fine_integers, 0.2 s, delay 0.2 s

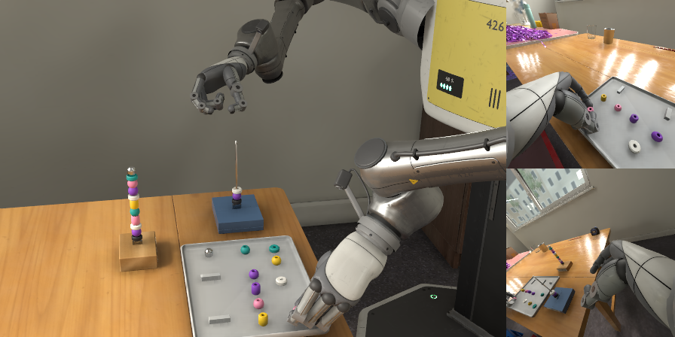R 471 -322 140, 33 78 -53, 92 -39 0, 15, tips 16 29 122, 18 73 123, 7 47 80, -11 44 71. L 635 157 14, 33 -45 -83, -81 -59 -1, 1, tips 18 -38 122, 19 -64 123, 7 -47 76, -11 -44 68. Base. Camera 1131 807 617, -50 -76 -42, -84 55 0
47149,-32160,13965,-19646,-13066,-10849,1522,1609,2858,12188,1787,7287,12306,664,4713,8018,-1088,4350,7110,63461,15719,1353,24750,-12678,7546,62,1767,-3831,12202,1877,-6356,12325,728,-4671,7604,-1093,-4360,6805,0,0,0

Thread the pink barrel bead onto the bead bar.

47125,-32164,13973,-19645,-13064,-10850,1534,1589,2837,12194,1781,7298,12310,662,4716,8032,-1087,4350,7120,61850,10760,7323,24350,-13151,7433,0,1760,-4382,12090,1970,-5833,12122,729,-4674,7207,-1093,-4414,6398,1,-3,-2
